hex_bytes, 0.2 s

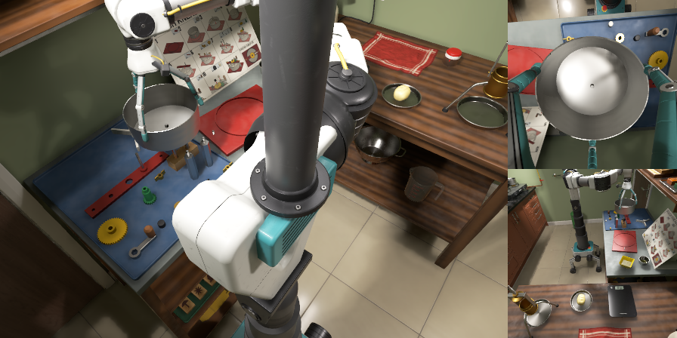R -278 613 706, 0 100 -1, -96 -1 -29, 175, tips 0 -107 192, 89 52 195, -92 53 193. Base. Camera 1677, -4 78 63, 100 5 0

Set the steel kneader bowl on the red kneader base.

6A660E81F7FE7F182D000800800800800800800800800800800800800
